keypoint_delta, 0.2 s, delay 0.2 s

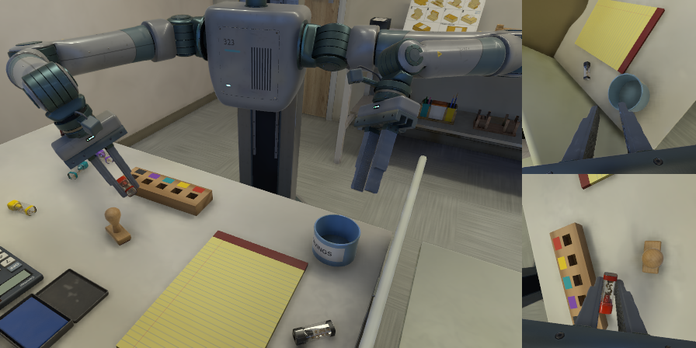R -299 456 645, 28 95 16, -73 32 -61, 21. L 203 384 553, -29 76 -58, -32 49 81, 34. Base. Camera 531, 0 54 84, 100 -1 0

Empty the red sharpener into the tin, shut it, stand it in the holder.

R560489470532480496560475534 L500499500 B500500500
